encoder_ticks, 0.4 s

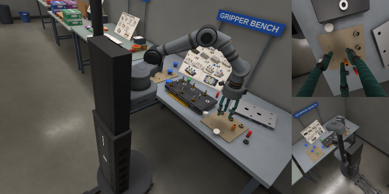R joints -17 74 50 81 -9 52 -12, 476 -335 101, 9 -3 -100, 88 46 7, 54. Torso joints 785. Base. Camera -408 -629 748, 53 61 -59, 79 -60 8
1856,2892,2615,2969,1947,2643,1913,54,785,0,0,2048

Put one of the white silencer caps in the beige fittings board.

1660,3079,2536,3177,2094,2447,1893,54,784,0,0,2048
